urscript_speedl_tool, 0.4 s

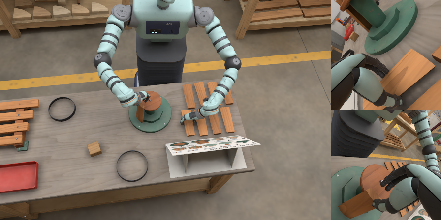R -64 1356 726, -3 100 0, 73 2 69, 29, tips 13 18 104, 18 60 105, 3 60 105. L 199 1545 705, -1 100 0, 99 1 15, 51, tips 12 -5 105, 17 -69 105, 3 -69 106. Base. Camera 2381, 4 89 45, 100 -4 0

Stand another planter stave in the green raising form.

speedl(in_tool([0.002, 0.158, -0.040, -0.10, -0.02, 0.26]), a=5) # right
rq_move(162) # right
set_thumb([0.000, 0.000, 0.000]) # right
set_index([0.000, 0.000, 0.000]) # right
set_middle([0.000, 0.000, 0.000]) # right
speedl(in_tool([0.025, -0.005, -0.125, 0.13, -0.16, 0.14]), a=5) # left
rq_move(107) # left
set_thumb([0.000, 0.000, 0.000]) # left
set_index([0.000, 0.000, 0.000]) # left
set_middle([0.000, 0.000, 0.000]) # left
set_base([0.000, 0.000, 0.000])
